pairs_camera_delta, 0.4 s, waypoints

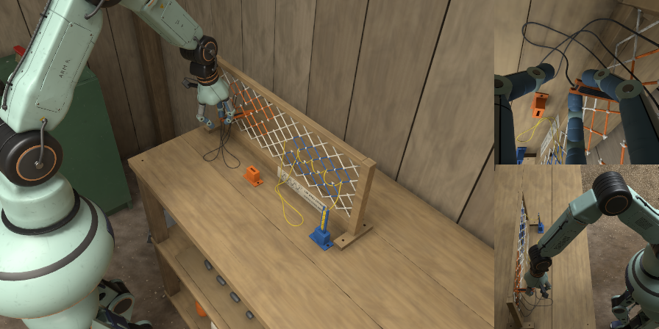R -76 -138 1328, 19 64 74, 83 -51 22, 30, tips 0 -35 147, 15 7 148, -15 7 149. Base. Camera 1742, -1 -74 -68

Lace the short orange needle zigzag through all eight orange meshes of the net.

position x=+17 y=-2 z=+13 rotation rx=+0.1 ry=+0.1 rz=-0.1 grip=-15 thumb thumb_x=+0 thumb_y=+0 thumb_z=+0 index index_x=-7 index_y=-1 index_z=-2 middle middle_x=+6 middle_y=-2 middle_z=-2 | base forward=+0 left=+0 turn_left=+0.0
